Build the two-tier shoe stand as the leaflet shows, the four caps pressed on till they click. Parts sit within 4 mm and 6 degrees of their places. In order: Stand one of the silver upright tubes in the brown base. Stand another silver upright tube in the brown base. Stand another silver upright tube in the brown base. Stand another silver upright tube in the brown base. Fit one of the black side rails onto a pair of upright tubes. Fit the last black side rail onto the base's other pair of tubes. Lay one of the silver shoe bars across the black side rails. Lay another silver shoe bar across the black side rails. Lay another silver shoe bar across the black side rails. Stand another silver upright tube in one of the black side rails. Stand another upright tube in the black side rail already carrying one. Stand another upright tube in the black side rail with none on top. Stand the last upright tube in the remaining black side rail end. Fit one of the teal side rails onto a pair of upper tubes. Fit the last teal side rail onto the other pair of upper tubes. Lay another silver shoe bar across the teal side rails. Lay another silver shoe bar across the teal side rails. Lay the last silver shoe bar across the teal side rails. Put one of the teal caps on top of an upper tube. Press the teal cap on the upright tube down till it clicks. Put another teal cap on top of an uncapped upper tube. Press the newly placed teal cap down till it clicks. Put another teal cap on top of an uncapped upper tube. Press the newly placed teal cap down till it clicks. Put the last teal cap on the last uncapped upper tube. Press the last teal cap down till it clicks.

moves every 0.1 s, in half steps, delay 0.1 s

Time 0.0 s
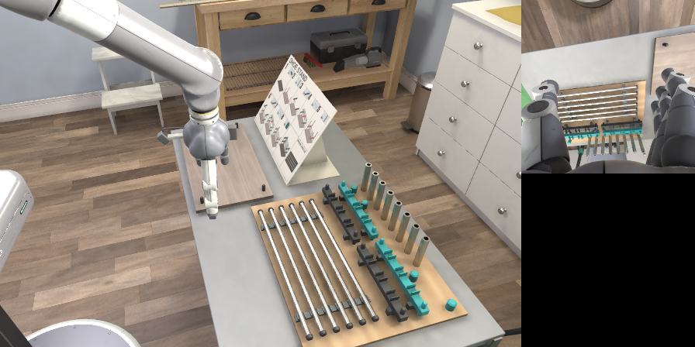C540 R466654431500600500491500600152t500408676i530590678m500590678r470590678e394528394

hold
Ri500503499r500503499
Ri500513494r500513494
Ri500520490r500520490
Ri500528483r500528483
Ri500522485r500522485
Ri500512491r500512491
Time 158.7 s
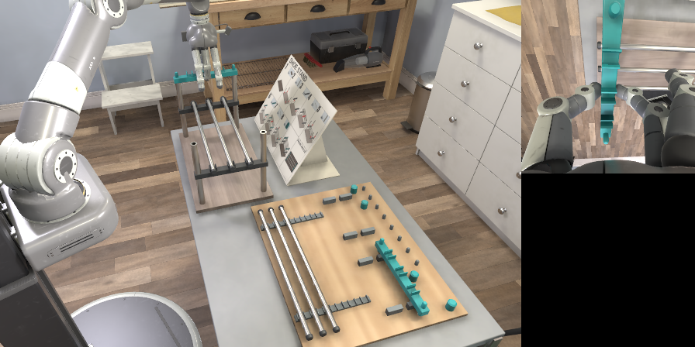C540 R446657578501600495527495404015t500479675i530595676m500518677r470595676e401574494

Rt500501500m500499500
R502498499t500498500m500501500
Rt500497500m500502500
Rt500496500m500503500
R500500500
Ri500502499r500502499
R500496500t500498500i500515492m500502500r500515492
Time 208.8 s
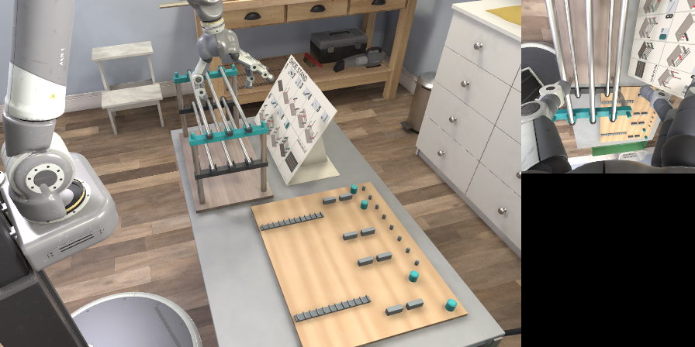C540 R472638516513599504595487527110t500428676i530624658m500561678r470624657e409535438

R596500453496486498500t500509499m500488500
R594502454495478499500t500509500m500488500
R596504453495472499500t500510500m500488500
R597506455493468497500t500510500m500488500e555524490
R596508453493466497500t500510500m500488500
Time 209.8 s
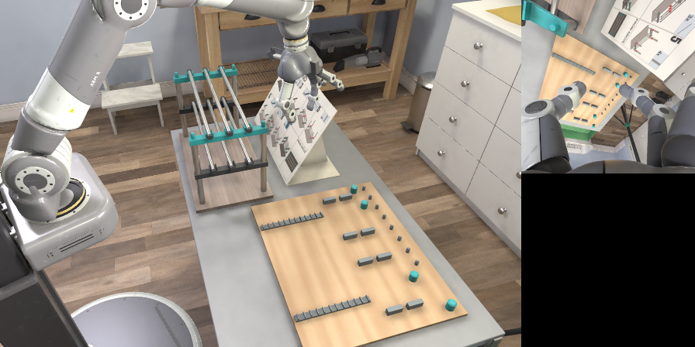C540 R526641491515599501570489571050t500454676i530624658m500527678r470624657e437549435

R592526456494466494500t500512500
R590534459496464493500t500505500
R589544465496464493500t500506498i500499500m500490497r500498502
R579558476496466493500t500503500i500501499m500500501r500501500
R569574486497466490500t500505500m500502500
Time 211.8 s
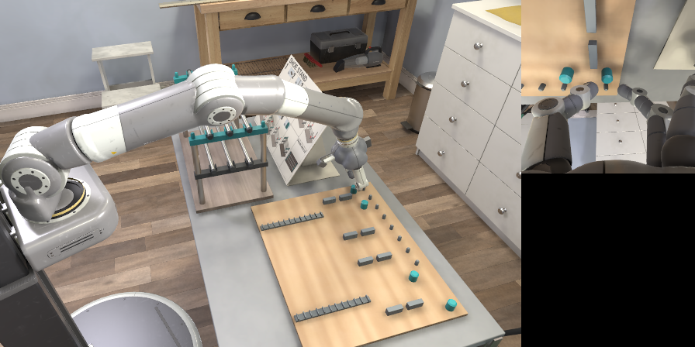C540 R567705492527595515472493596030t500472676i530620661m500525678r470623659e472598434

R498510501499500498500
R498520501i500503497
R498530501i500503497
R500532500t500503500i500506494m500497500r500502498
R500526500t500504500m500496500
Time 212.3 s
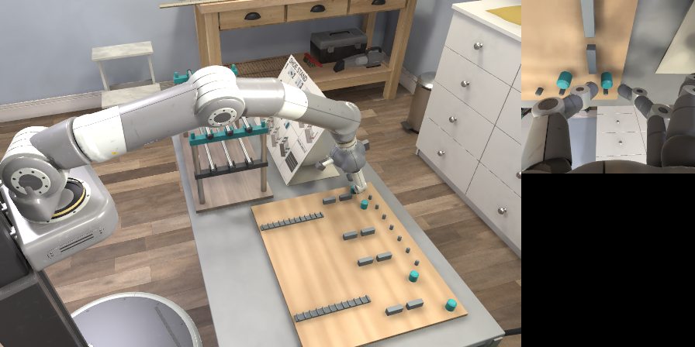C540 R567709492528595515472493596030t500472676i530618663m500525678r470623659e472600435

R500516500t500504500
Rt500504500m500496500
R498504501t500504500m500496500
Rt500504500m500496500
R498502501t500504500m500496500
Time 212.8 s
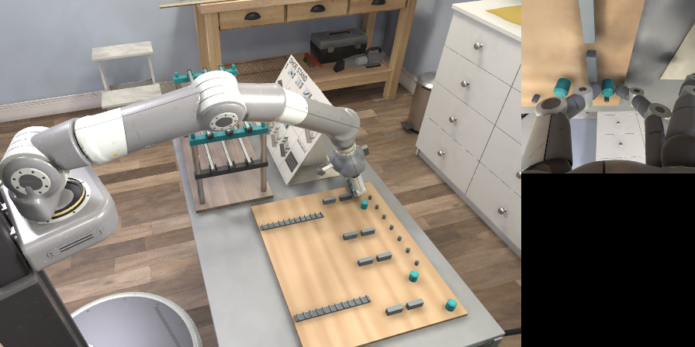C540 R567713492528595515472494596020t500477675i530619662m500520678r470622660e473603435

R498492501t500502500i500505495m500497499
R501474502t500506498i500503498m500490496r500499500
R512446504t500507497i500498502m500487495r500495504
R521424508t500504498i500494505m500493497r500492506
R526410512500502500500t500505498i500491506m500492498r500494505
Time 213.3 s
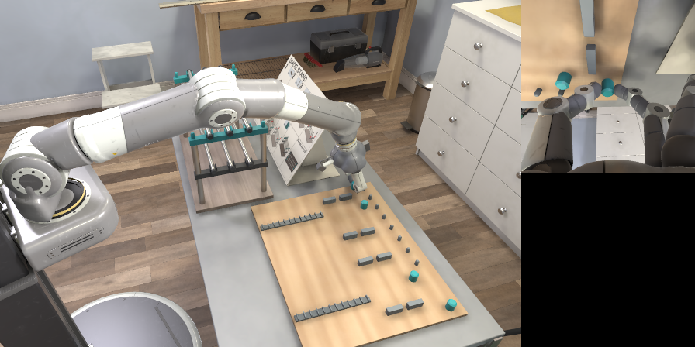C540 R568707492528595515472493596016t500478676i530620662m500518677r470617663e472600435

R528402516500504500500i500492506r500496503
R523394519i500494504r500499501
R517394520500502500500i500493505
R509394523500504500500i500496502r500498501
R499396529t500507498i500497502m500490496
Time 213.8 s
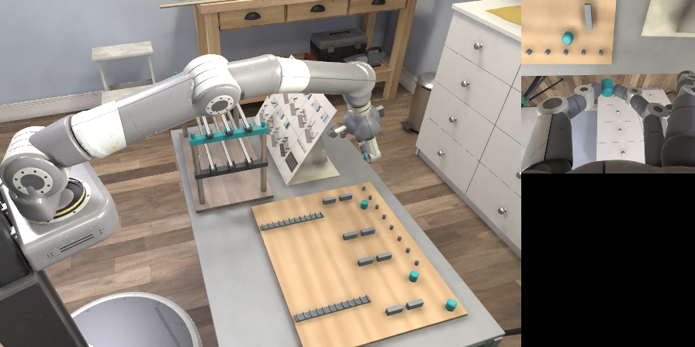C540 R574680497529595514474493596017t500478675i530608670m500518678r470609669e469596440

R482400536500502500500t500508498m500488496
R466408540500504500500t500507498i500497502m500490496
R447418544t500505498i500498501m500492497r500504498
R431432549498502501500i500500499e464432503
R422446552498504501500i500500499
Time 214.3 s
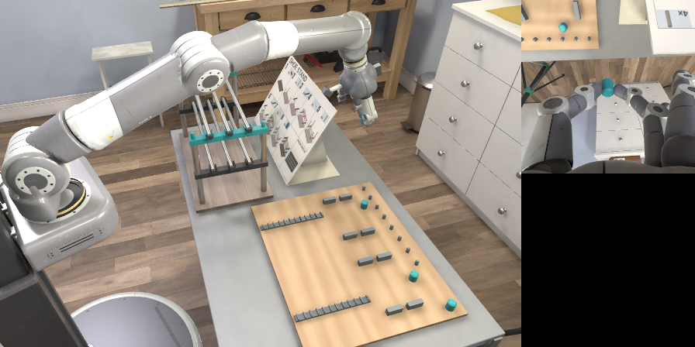C540 R567654507529595514477493597016t500478676i530604673m500518678r470604673e463584445

R417460555i500498501
R413468557501502502500i500494503r500499500
R412472559501502502500i500494503
R413474560501504502500i500496502r500498501
R415476564i500497501r500495502
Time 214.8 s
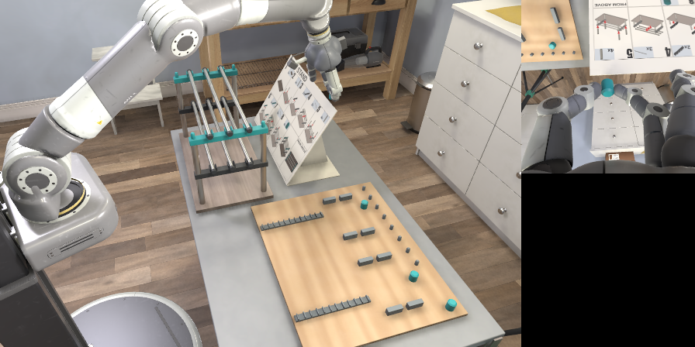C540 R544642522529595513480493598016t500478675i530599674m500518678r470606671e451567447

R414480566498502501500t500506498i500497501r500495503
R415482568498502501500i500497501r500495503
R417482572501502502500r500495502
R420484572501502502500r500497501
R422488571500504500500
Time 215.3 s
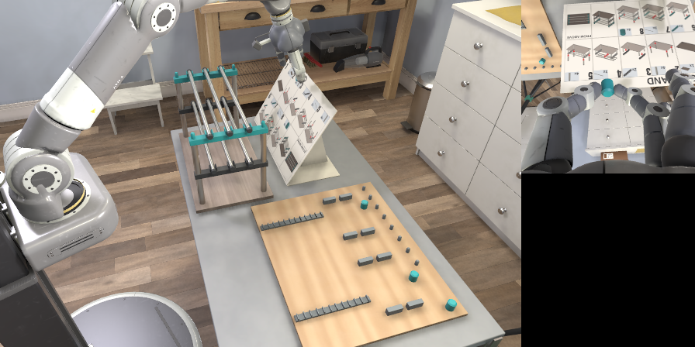C540 R520637540529595512482493598016t500478675i530595676m500518678r470600675e440559454

R421490574r500498501
R420492577500502500500
R422496576r500497501e478514544
R422500576501502502500e479518546
R422504576501504502500e475522551
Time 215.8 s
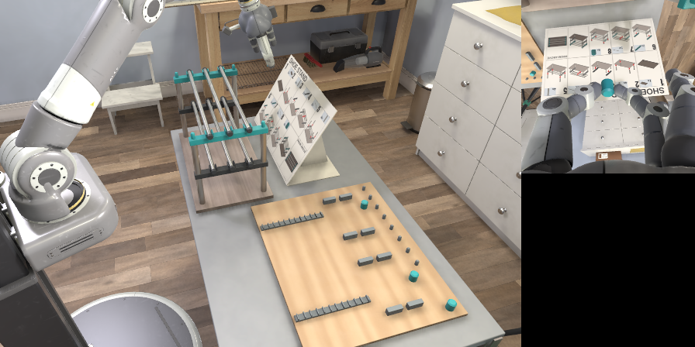C540 R498634560530595511485493599016t500478675i530595676m500518678r470596676e431560466

R423508577e472526554
R422512576500502500500t500507498m500489496e470530555
R427520568t500509497m500487495e472530550
R431528556500502500500t500510497m500486495
R450528533t500508497m500488495
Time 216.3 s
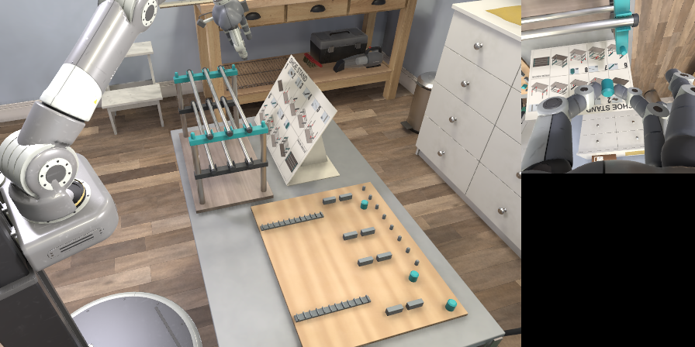C540 R477637580529595510488493599016t500479675i530595676m500518678r470595676e423568480

R471524513t500507498i500499500m500489496
R488514500t500505499m500492498
hold
Ri500501500m500492497
Rt500505498
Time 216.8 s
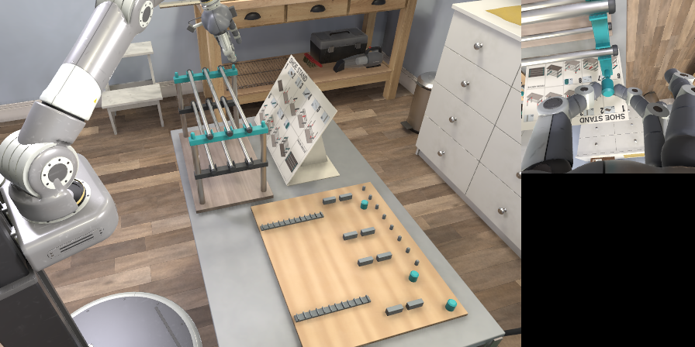C540 R469642585529595510489493599016t500478676i530594676m500518678r470595676e420569483

hold
hold
R501506502499502498500
R499512503498502497500
R498520504
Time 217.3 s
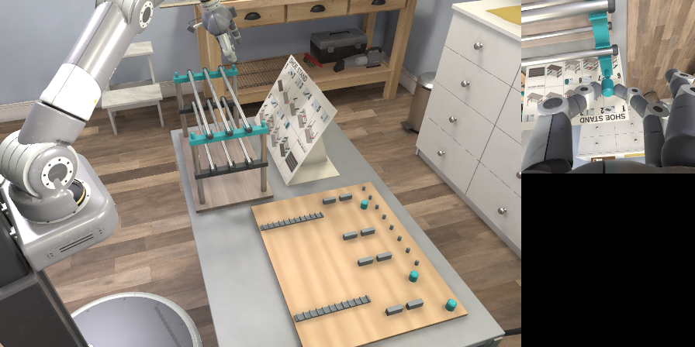C540 R469643585530595510489494599016t500478676i530595676m500518678r470595676e420569483

R498522501
R501522497
R499520498
R500516500
R500510500
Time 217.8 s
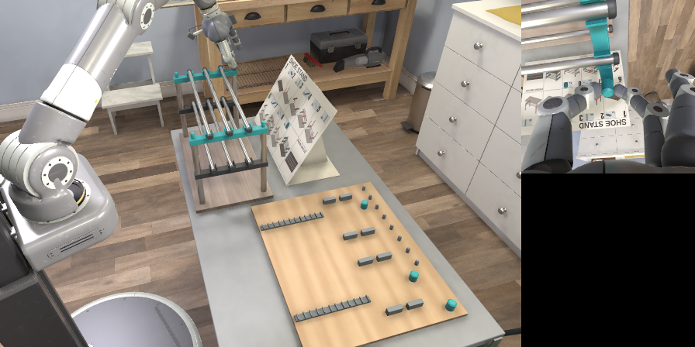C540 R469649585531595509489494599016t500478676i530595676m500518678r470595676e420571484

hold
R500500500
hold
hold
R500498500t500504499m500494498
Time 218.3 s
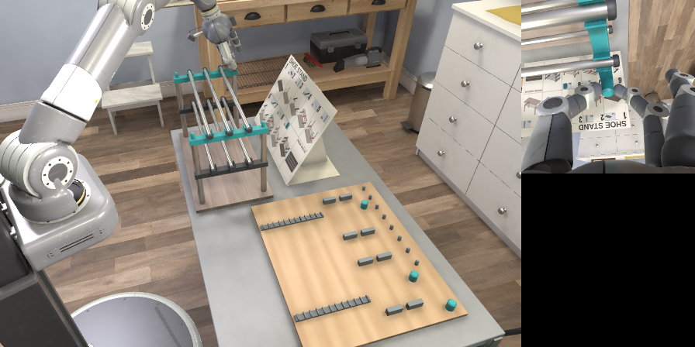C540 R469650585531595509489494599016t500478676i530595676m500518678r470595676e421571485

Rt500501500m500498500
R500498500t500499500m500501500
Rt500498500m500502500
Rt500497500m500503500
R500498500t500496500m500504500
R500490500i500504498m500504500r500504498
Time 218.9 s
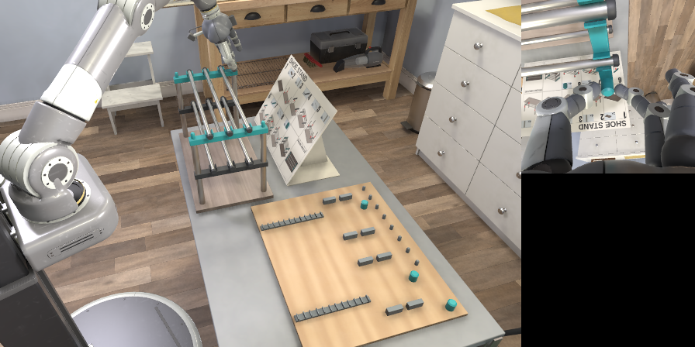C540 R469650585531595509489494599022t500476676i530595676m500521678r470595676e421571485

R499480498t500505500i500530481m500495500r500530481
R501472497t500506500m500495500
R502472499m500495500
R500484500t500506500m500494500
Rt500506500
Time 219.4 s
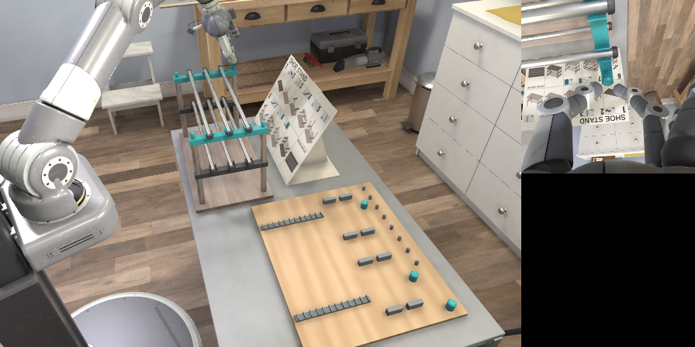C540 R469644585531595509489494599015t500479676i530624658m500518678r470623658e420570484

R500500500t500506500m500495500
Rt500506500m500494500
Rt500506500m500494500
R500502500t500506500m500494500
Rt500503499m500495498
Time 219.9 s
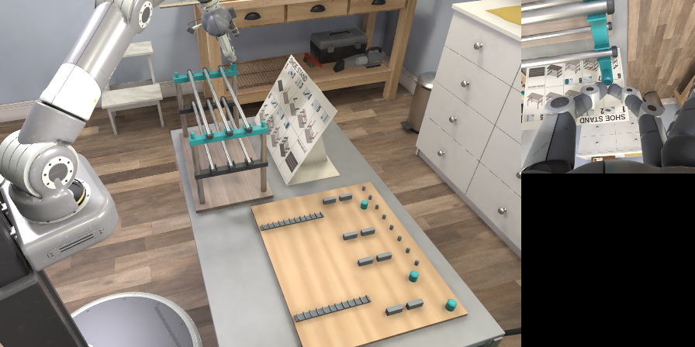C540 R469644585531595509489494599000t500487676i530625657m500510679r470624657e420570484

R500504500t500511495i500496503m500483492r500498502
R500504500t500507497i500493506m500490495r500492507
R500504500t500504499i500493506m500495498
R501510497t500503499i500492506r500493506
R501518497t500503499i500493505m500496499
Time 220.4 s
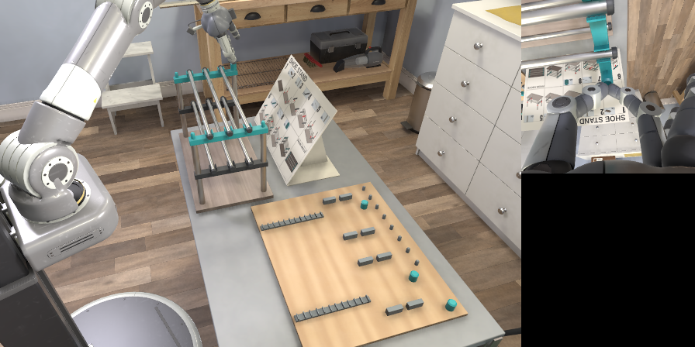C540 R469645585531595509489494599000t500489676i530618663m500508678r470618663e420570484

R501530497t500503499r500499501
R500542496t500502499i500495503
R499554494t500507497i500498501m500491497r500501499
R500564496t500516492i500498501m500478489
R498570497t500525487i500495503m500466481r500499501
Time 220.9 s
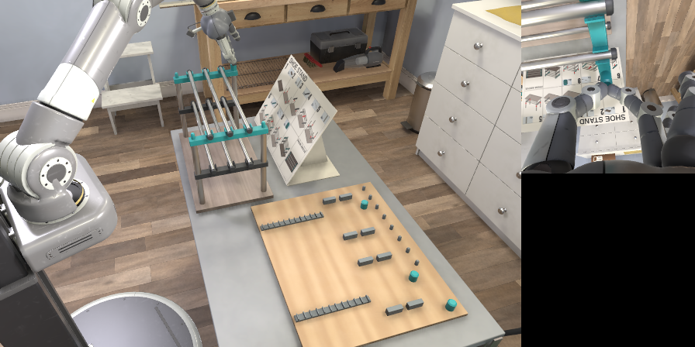C540 R469645584532594512489491599000t500489676i530610668m500508676r470615665e420569483

R498572497t500525487i500492505m500464480r500497502
Rt500525487i500492505r500496502
R499572498i500492505r500496503
Ri500492504m500465482r500494504
Rr500493504
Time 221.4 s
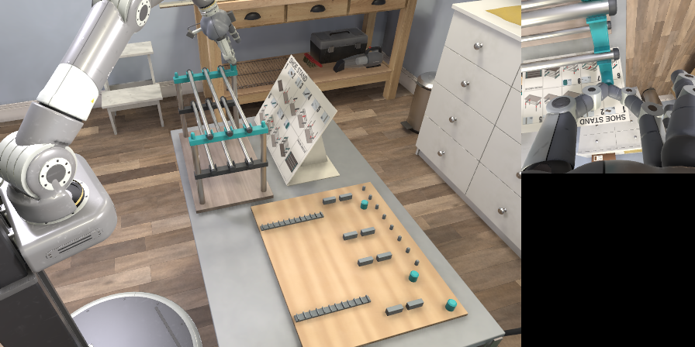C540 R469646584533594512489491599000t500490675i530601674m500507674r470610669e420568483

R499568498i500496502r500497502
R500552500i500497501r500498501
R499532503t500523488i500499501m500466483r500498501
R500512504t500514493i500507497m500477490r500502498
R499492503t500496499i500517491m500500499r500512492
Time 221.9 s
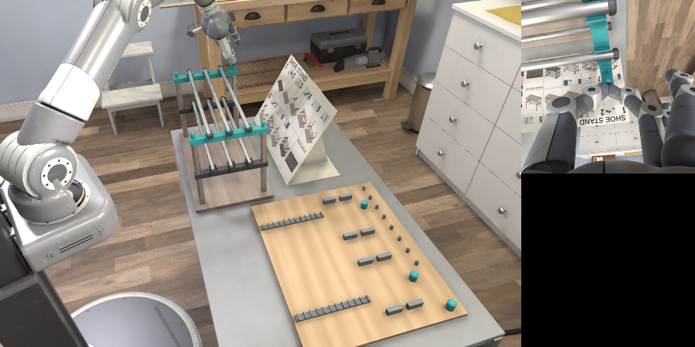C540 R469646585532594511489493599000t500490675i530596676m500506675r470603673e420569483

R501478502t500484501i500517490m500517503r500519486
R505468497t500484501i500522484m500519503r500517487
R524466485i500513490
R546468472i500511491m500508501
R569472456
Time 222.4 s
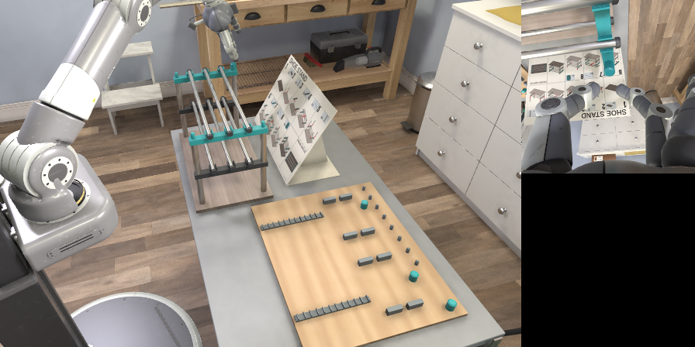C540 R472639583531595509489494599026t500474676i530621660m500524678r470623658e420569483

R585478444r500501499e540486462
R592484439
R593490441
R590492440
R590494440
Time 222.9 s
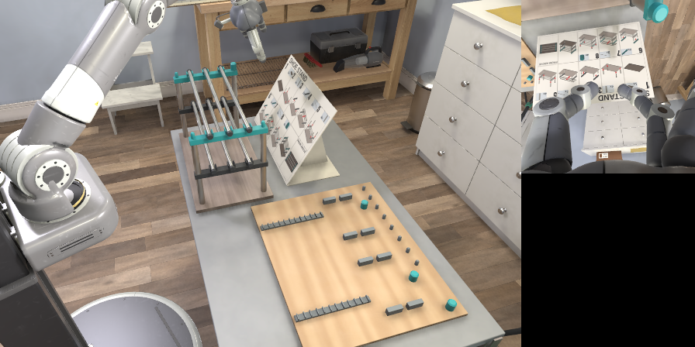C540 R496634568531595509489494599029t500473676i530625657m500526678r470625657e429566474

R591496438
R591500438
R591502438
R590506436
R586506434
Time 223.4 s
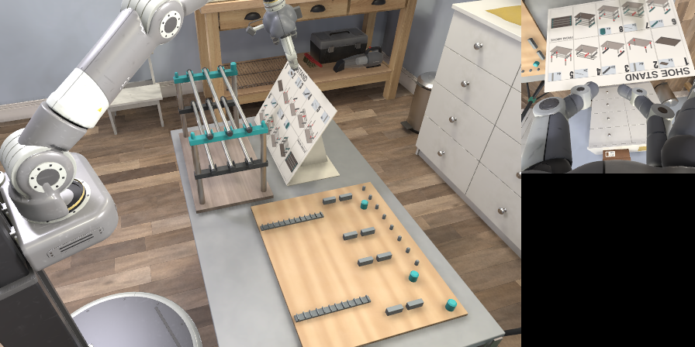C540 R521634551531595509489494599030t500473676i530625657m500526678r470625657e439568467

R585506432
R583510428
R581512425
R575514424
R572514421502500499500e538520458
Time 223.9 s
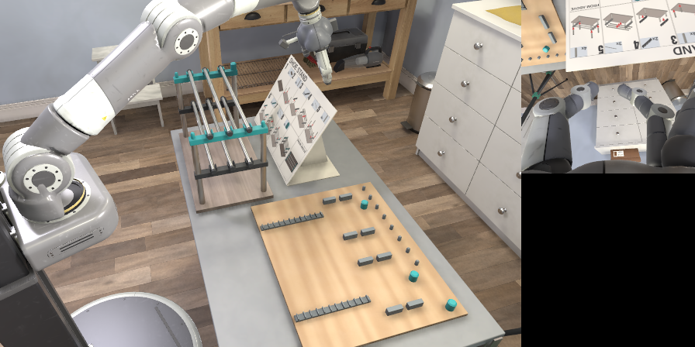C540 R544636532530595509489494599030t500473676i530625657m500526678r470625657e449574460

R567518415e536514452
R563520410500500500500
R553522409
R547528408
R541536405
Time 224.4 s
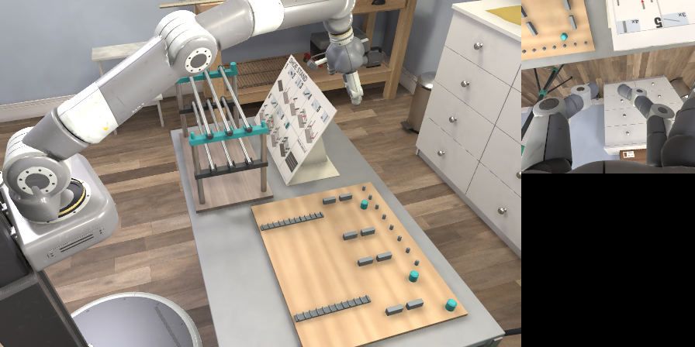C540 R562642508530595510489493599030t500473676i530625657m500526678r470625657e458577448

R533546408
R526560416500500500500
R521572424
R517584436
R510592447
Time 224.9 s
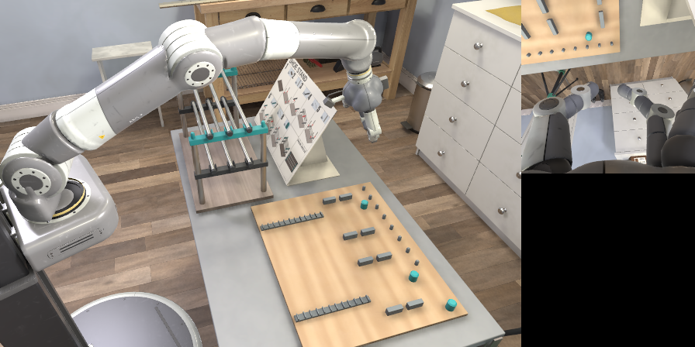C540 R570658485530595510489493599030t500473676i530625657m500526678r470625657e462577434

R507600458500500500500
R506604468
R504606476
R501606483e524546485
R501602490e523548491
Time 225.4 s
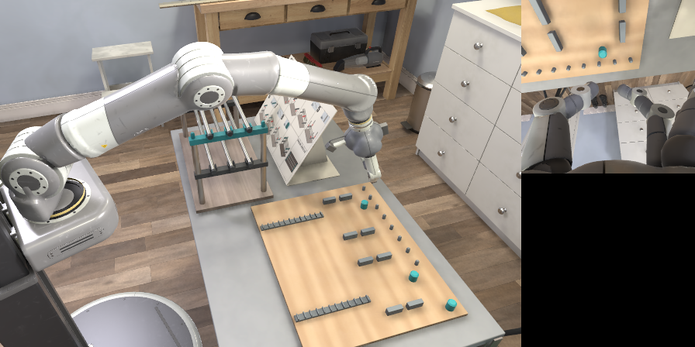C540 R572686476530595510489493599030t500473676i530625657m500526678r470625657e468585428

R500594493
R499568498
R497542499
R500518500
R500506500
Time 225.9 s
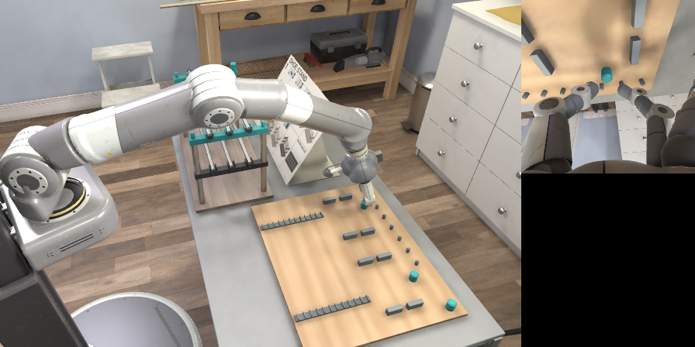C540 R572705474530595510489493599030t500473676i530625657m500526678r470625657e472595427

hold
hold
R500508500
R500518500
R500528500
R500532500t500505500m500496500
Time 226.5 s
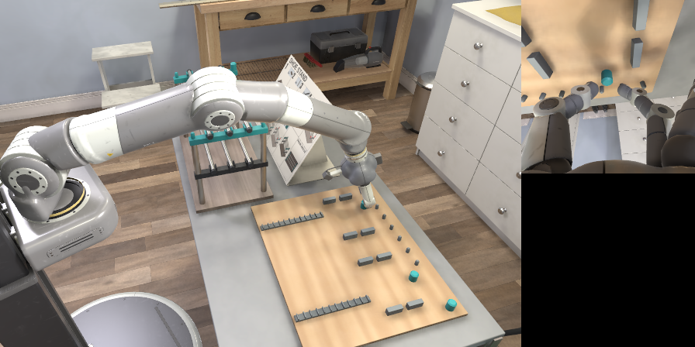C540 R572707474530595510489493599030t500473676i530625657m500526678r470625657e473597427

R500526500m500495500
R500516500t500505500m500495500
R498508501t500505500m500495500
R498504501t500501499m500498499
Rt500506498i500498502m500492497r500497503
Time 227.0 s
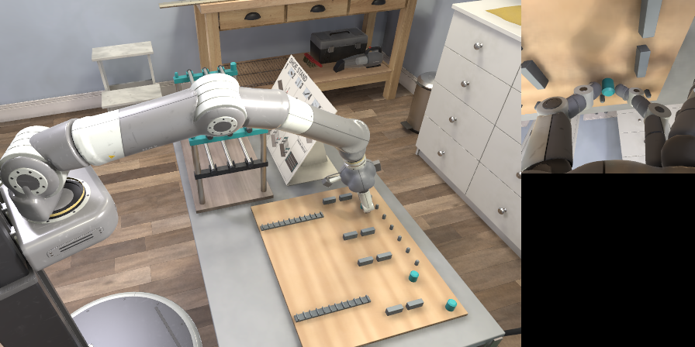C540 R572713474530595510489493599020t500477676i530625657m500520678r470625657e473601428

R499504503501500502500t500510496i500494505m500485494r500493506
Rt500513496i500493506m500482493r500493506
R498502501i500492506r500492506
R498500501i500492506r500492506
R498488501i500492506r500492506
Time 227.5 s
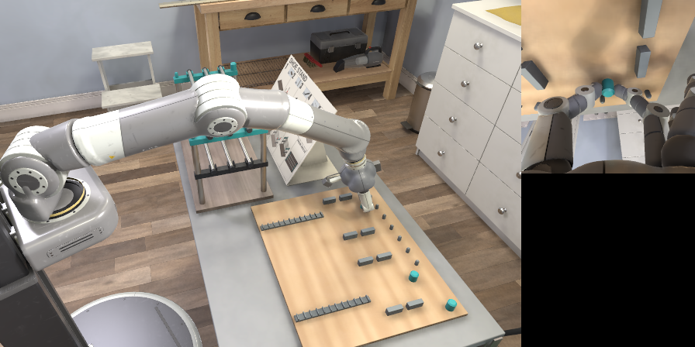C540 R572713474530595510489493599014t500480675i530618662m500518677r470618663e474601428

R498472501t500509497i500492505m500486495r500492505
R496444500t500505498i500492505m500492497r500492505
R490424499t500504499i500492505m500494498r500492505
R479408501i500492505m500493498r500492505
R464404503i500492505r500493504
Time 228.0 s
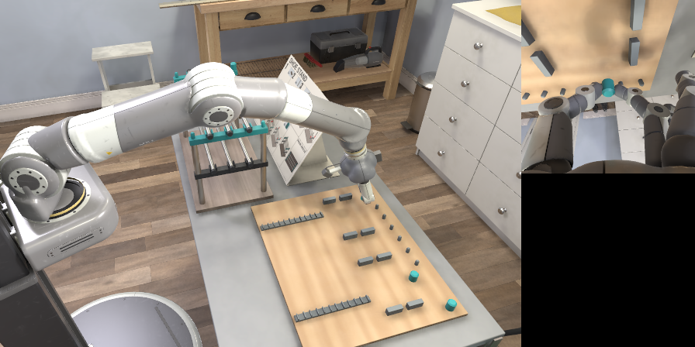C540 R571702474530595510489493599015t500480675i530606671m500518677r470605671e471593427

R451406504t500505498
R440410506t500506498i500497501m500490497
R431418509t500508497m500488496r500498501
R424424514t500509497m500486495
R421428516t500510496i500497501m500485494
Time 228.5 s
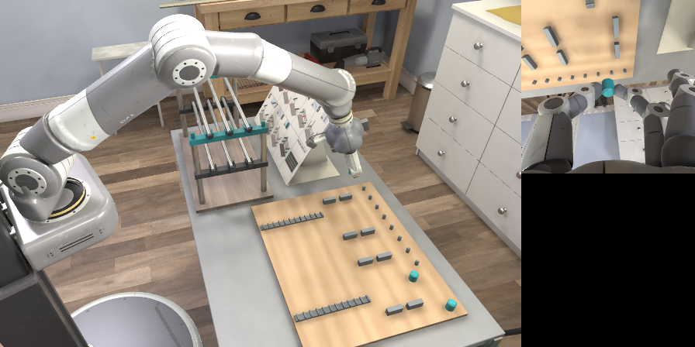C540 R557677476530595510489493599015t500480675i530598675m500518677r470599675e459569423

R417432518t500511496m500483493r500499500
R415438521r500499500e436438495
R412442525t500511496m500482493r500499500e436444495
R411446531r500498501
R411448535
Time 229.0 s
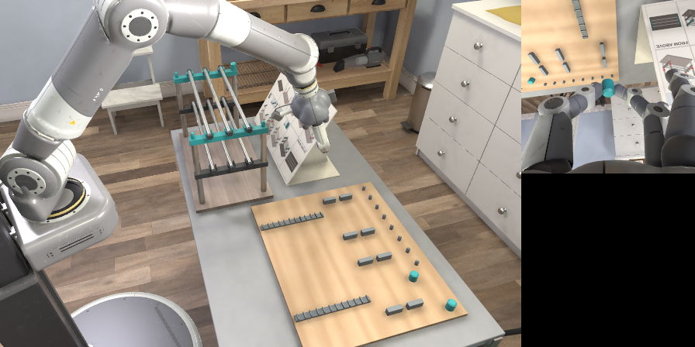C540 R534659481531595510489493599014t500480675i530595676m500518677r470597676e441550422

R412450540
R412452544
R412454549
R415456552
R417460555
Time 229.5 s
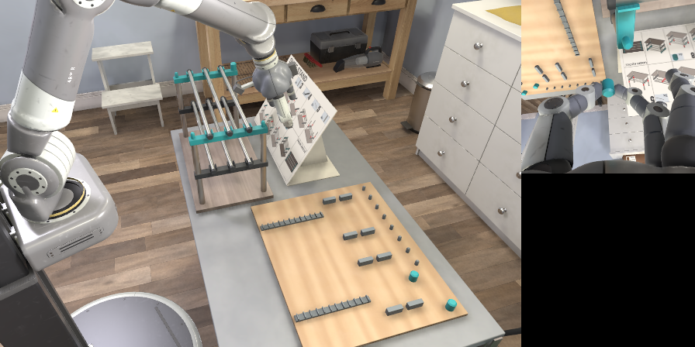C540 R510645491530595510489493599014t500480675i530595676m500518677r470595676e422538424

R419462559
R418464562t500510497m500486495r500499500
R420466565t500508497i500499500m500487495
R421470567t500505499i500498501m500493498r500499500
R422472568i500499500
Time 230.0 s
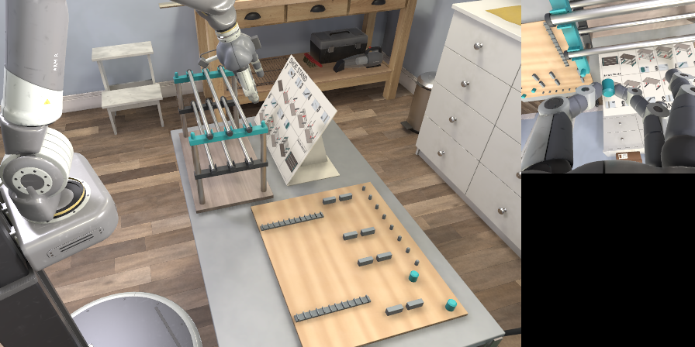C540 R487635507530595510489493599014t500480675i530595676m500518677r470594677e409533428

R423474570i500501500r500501500
R423476573t500505498
R425482574
R425484574
R425488576t500506498m500490497e513512532
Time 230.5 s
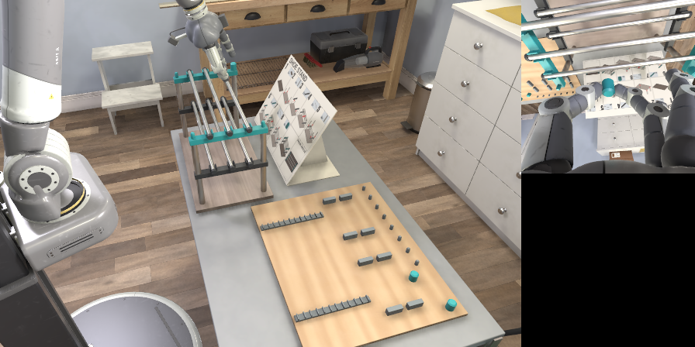C540 R465628526530595510489493599015t500480676i530595676m500518678r470595676e405533434

R423490577t500507498m500488496e516514537
R425496576t500509497m500486495
R425500576t500510496m500485494
R426506578t500511496m500483493
R427512577i500499500m500482493
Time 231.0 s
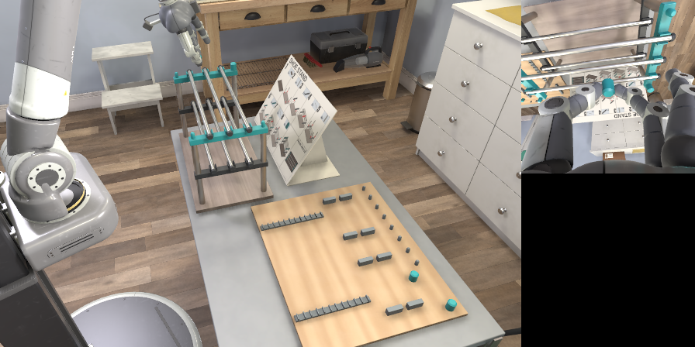C540 R444626547530595510489493599014t500480676i530595676m500518678r470595677e408537446

R429522576t500511496
R431532572
R441548561
R455558549
R473552528
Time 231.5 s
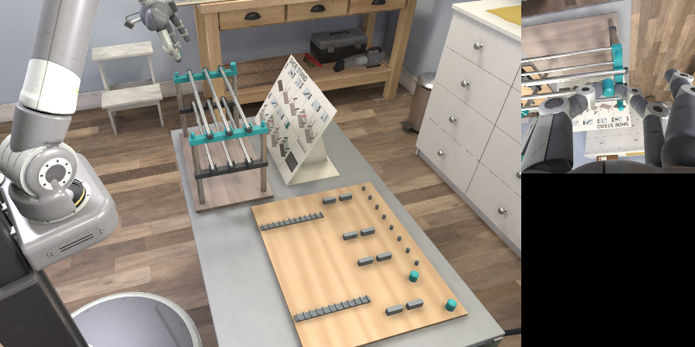C540 R425634567530595509489494599014t500480675i530594676m500518678r470595677e409546464

R490536511
R500518500
R502504499t500508497m500488495r500499500
Rt500504499m500493498
hold
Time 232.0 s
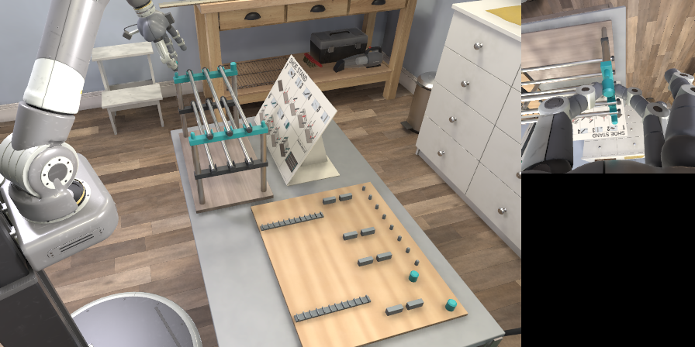C540 R421642571530595510489493599014t500480675i530594676m500518678r470594677e409550469

Rr500501499
Rt500505498i500501500m500492497
R500504500
R502510499e509504499
R502516499
R502520499
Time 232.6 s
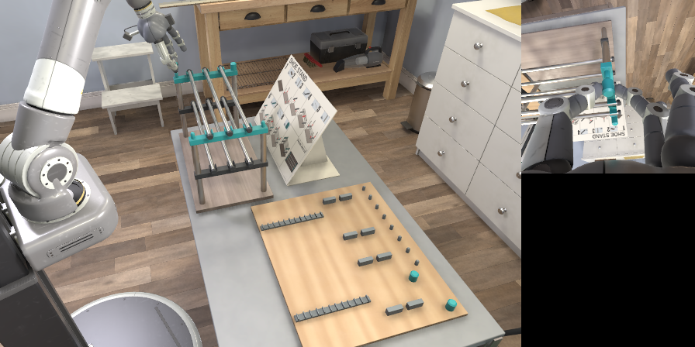C540 R421644571530595510489493599015t500480676i530595676m500518678r470595676e410550469

R498524501
R498524501
R499520498
R499514498
R500508500
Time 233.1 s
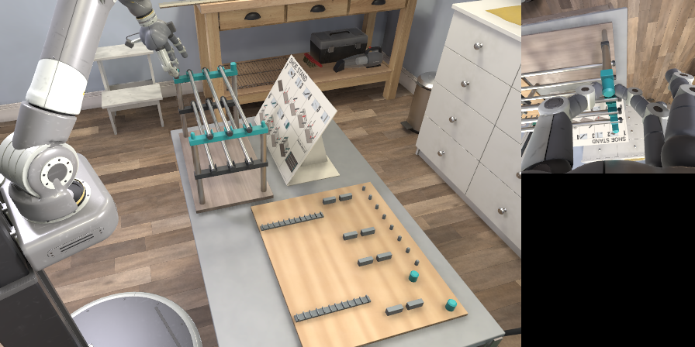C540 R421650571530595510489493599015t500480676i530595676m500518678r470595676e411552471

hold
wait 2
Rt500502499m500496499
R500498500t500501500m500499500
Rt500499500m500501500
Rt500497500m500503500
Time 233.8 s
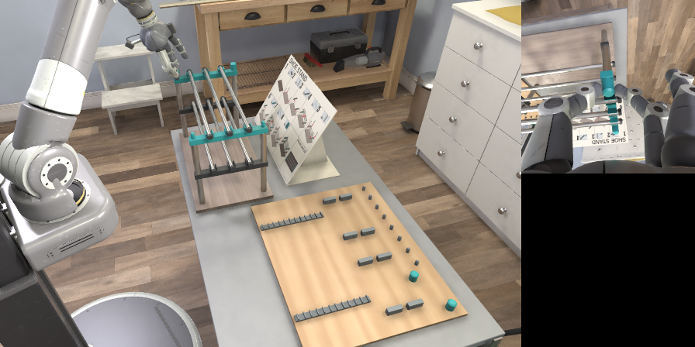C540 R421650571530595510489493599017t500479676i530595676m500519678r470595676e411552471

Rt500496500m500504500
R500498500t500495500i500508496m500505500r500509496
R500488500t500496500i500517491r500516491
R500478500t500504500i500528481m500495500r500528482
R500470500t500505500m500494500
